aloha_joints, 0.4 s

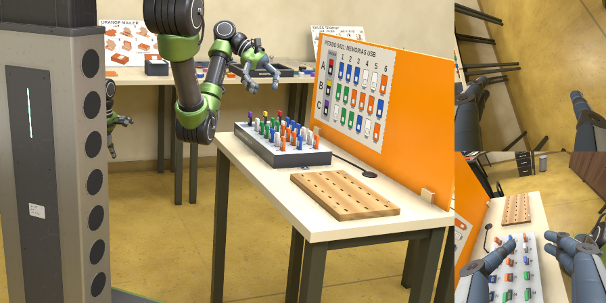R joints -5 22 119 100 115 -19, 412 -356 978, -60 -53 -60, -63 78 -5, 45, tips 0 -32 146, 12 30 146, -12 30 147. L joints 0 -9 119 0 -104 0, 510 221 700, 72 0 -69, -69 0 -72, 126, tips 0 75 145, 12 -74 147, -12 -74 147. Torso joints 458. Base. Camera -1029 -807 1263, 89 34 -31, 38 -93 5
[0.002, -0.149, 2.074, 0.002, -1.815, -0.002, 1.00, 0.000, 0.075, 0.145, 0.012, -0.074, 0.147, -0.012, -0.074, 0.147, -0.089, 0.388, 2.073, 1.750, 2.002, -0.326, 0.35, 0.000, -0.032, 0.146, 0.012, 0.030, 0.146, -0.012, 0.030, 0.147, 0.458, 0.000, 0.000, 0.000]

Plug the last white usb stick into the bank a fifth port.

done
